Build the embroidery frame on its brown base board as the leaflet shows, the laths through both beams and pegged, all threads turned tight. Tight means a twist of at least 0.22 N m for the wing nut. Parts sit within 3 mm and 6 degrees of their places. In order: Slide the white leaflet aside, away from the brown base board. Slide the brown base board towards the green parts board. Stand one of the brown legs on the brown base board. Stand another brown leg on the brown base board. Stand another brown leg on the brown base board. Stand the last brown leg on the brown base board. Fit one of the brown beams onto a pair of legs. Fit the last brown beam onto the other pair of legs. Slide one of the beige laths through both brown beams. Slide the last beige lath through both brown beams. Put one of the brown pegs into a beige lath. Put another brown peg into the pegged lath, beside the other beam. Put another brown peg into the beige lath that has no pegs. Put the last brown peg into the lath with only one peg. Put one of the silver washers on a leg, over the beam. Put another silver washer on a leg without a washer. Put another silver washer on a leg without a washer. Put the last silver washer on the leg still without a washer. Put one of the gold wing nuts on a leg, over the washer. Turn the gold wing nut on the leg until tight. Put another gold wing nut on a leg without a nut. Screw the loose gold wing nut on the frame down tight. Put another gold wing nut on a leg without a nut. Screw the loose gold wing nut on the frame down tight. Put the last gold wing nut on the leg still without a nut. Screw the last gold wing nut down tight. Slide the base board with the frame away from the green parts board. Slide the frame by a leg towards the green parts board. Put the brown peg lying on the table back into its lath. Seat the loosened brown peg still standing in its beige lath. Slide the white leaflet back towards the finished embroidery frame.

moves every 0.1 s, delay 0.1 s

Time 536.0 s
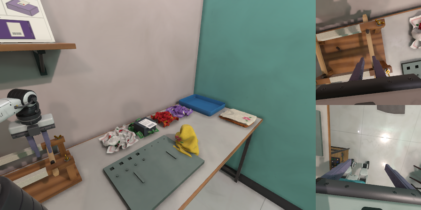C524 R590552259500600500566500425128e599497185 L377613376490599508576502565030e385554296 E549524

L489501506501483502500
L489501507501483502500
L488502507501482502500
L488502507502482502500
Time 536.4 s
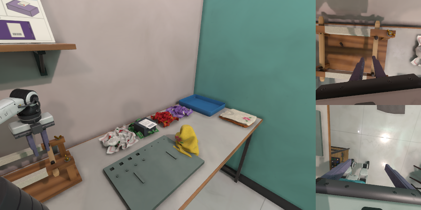C524 R590552259500600500566500425128e599497185 L371615379486599506556503583030e387554300 E549524

L488501507502483502500
L489501507502483502500
L491501505502486502500
L493501504502490501500e503504506
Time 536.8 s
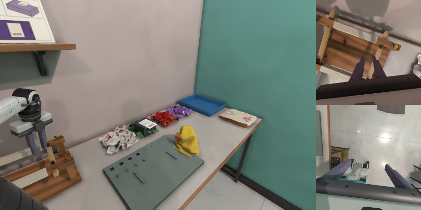C524 R590552259500600500566500425128e599497185 L366615382482598504531501595030e388553305 E549524

L495501503501493501500e503504504
L497500502501496501500e501501504
hold
L500500500500500500500
